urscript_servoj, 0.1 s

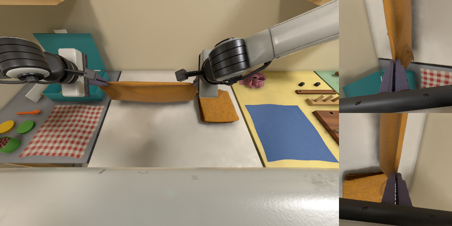R joints 125 27 -126 125 -117 62 16, 500 -113 991, 62 0 -78, 78 -1 62, 3. L joints 121 67 -124 130 -121 61 -18, 503 277 992, 63 -1 -78, -78 0 -63, 4. Torso joints 366. Base. Head 0 57. Camera 140 0 1322, 54 0 -84, 0 -100 0
servoj([2.1822, 0.4711, -2.2036, 2.1834, -2.0370, 1.0859, 0.2847]) # right
rq_move(248) # right
servoj([2.1123, 1.1726, -2.1676, 2.2667, -2.1187, 1.0680, -0.3220]) # left
rq_move(248) # left
set_torso([0.366])
set_base([0.000, 0.000, 0.0000])
set_head([0.0001, 0.9995])

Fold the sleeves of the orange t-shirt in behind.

servoj([2.1762, 0.4705, -2.2036, 2.1950, -2.0357, 1.0892, 0.2929]) # right
rq_move(255) # right
servoj([2.0578, 1.1894, -2.1214, 2.2849, -2.1400, 1.0938, -0.3206]) # left
rq_move(255) # left
set_torso([0.368])
